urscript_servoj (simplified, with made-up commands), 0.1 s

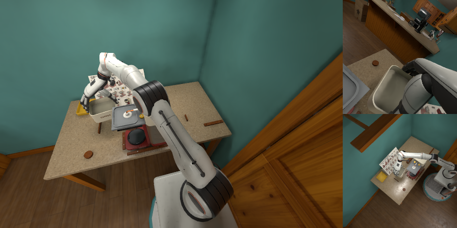R joints -25 54 47 13 86 -110, 667 432 233, 0 0 -100, -18 98 0, 136, tips 23 -19 173, 30 156 173, 6 154 176, -18 153 171, -39 144 147. Torso joints 515. Base. Camera 17 140 827, 62 -15 -77, -24 -97 0
servoj([-0.4349, 0.9342, 0.8269, 0.2222, 1.5060, -1.9219])
rq_move(0)
set_thumb([0.023, -0.019, 0.173])
set_index([0.030, 0.156, 0.173])
set_middle([0.006, 0.154, 0.176])
set_ring([-0.018, 0.153, 0.171])
set_little([-0.039, 0.144, 0.147])
set_torso([0.515])
set_base([0.000, 0.000, 0.0000])

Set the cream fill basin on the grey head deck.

servoj([-0.4329, 0.9272, 0.8301, 0.2224, 1.4993, -1.9034])
set_thumb([0.019, -0.004, 0.175])
set_index([0.029, 0.139, 0.178])
set_middle([0.006, 0.142, 0.178])
set_ring([-0.017, 0.144, 0.173])
set_little([-0.040, 0.147, 0.147])
